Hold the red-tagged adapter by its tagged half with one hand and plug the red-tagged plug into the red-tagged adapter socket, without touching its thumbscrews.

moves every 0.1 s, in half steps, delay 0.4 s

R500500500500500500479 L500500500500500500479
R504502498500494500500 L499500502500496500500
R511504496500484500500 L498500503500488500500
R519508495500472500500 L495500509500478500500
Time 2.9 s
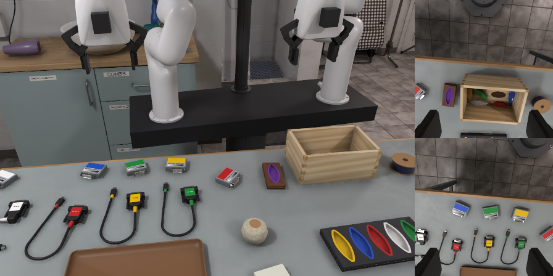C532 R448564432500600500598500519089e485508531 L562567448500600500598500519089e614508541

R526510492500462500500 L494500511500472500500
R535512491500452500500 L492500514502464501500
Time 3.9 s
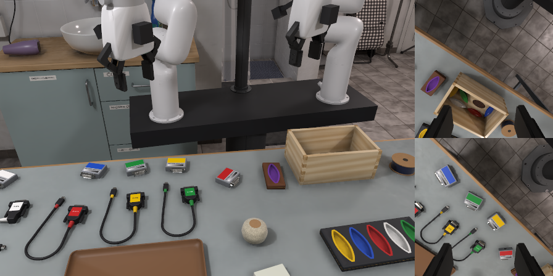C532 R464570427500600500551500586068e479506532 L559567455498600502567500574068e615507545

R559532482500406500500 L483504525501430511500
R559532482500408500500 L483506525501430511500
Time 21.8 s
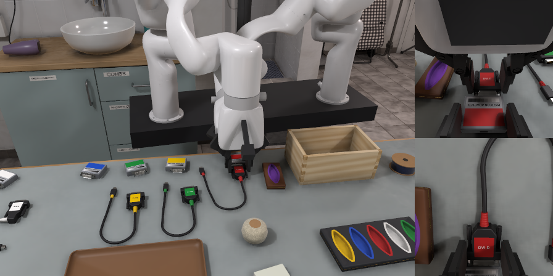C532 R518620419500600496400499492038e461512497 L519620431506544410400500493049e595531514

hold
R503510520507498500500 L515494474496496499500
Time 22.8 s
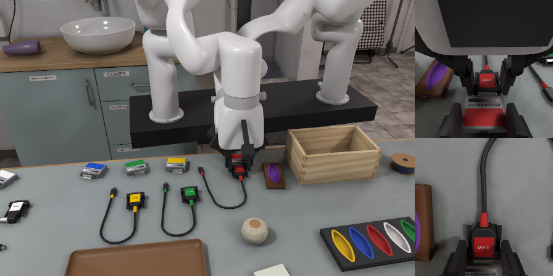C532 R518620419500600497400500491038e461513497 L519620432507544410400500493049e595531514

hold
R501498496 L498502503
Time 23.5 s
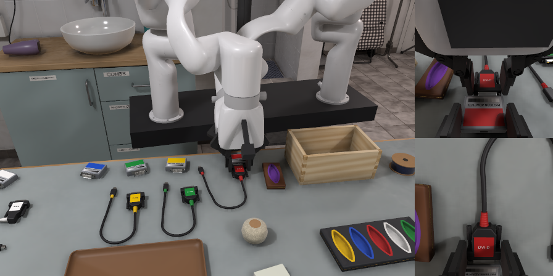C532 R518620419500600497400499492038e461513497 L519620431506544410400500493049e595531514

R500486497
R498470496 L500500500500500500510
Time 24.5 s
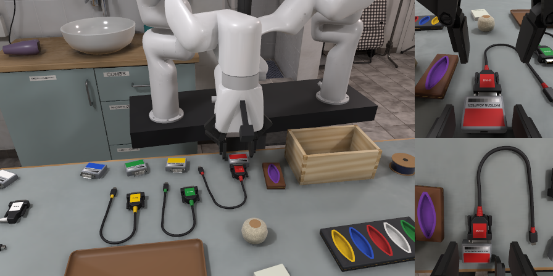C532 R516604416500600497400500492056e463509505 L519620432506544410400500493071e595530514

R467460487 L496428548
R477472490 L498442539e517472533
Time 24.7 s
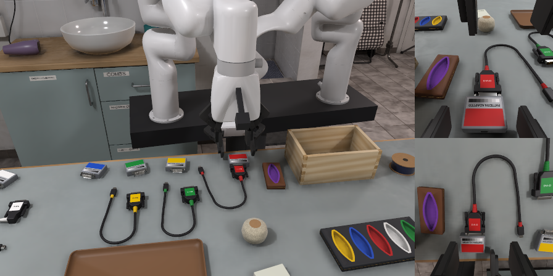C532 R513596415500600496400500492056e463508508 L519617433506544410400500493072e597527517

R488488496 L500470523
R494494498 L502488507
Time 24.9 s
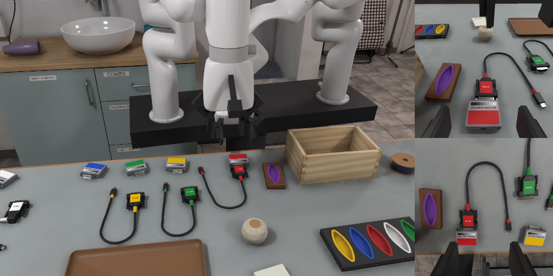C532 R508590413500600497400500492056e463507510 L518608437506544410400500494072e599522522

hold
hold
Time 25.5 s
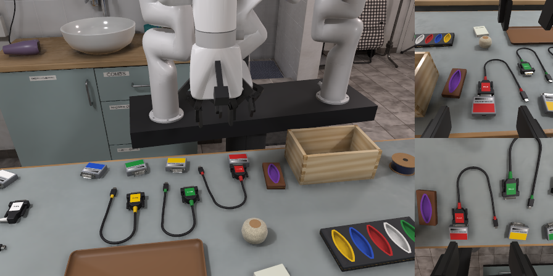C532 R504585411500600497400499492056e463507511 L518598444506544410400500493072e602518527

hold
hold
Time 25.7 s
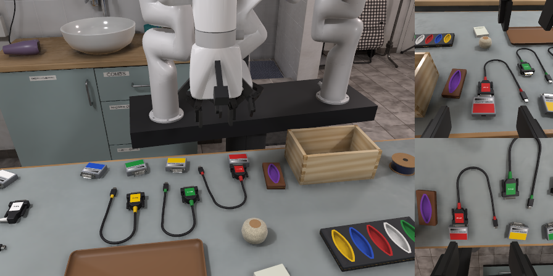C532 R504585411500600497400499492056e463507510 L518598444506544410400500493072e602518527

hold
hold
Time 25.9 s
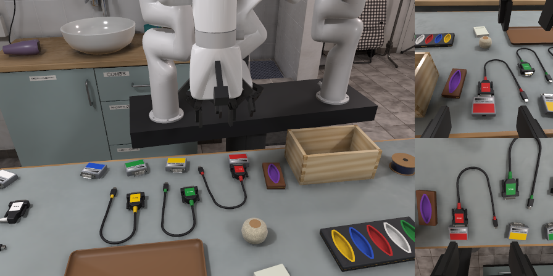C532 R504585411500600497400499492056e463507510 L518598444506544410400500493072e602518527

hold
hold
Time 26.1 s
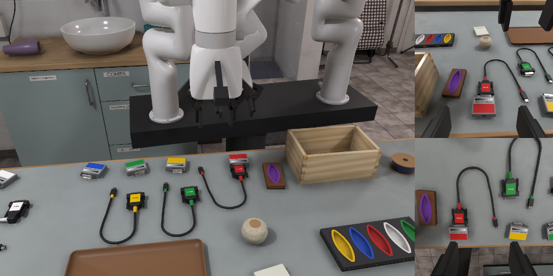C532 R504585411500600497400499492056e463507510 L518598444506544410400500493072e601518527

done
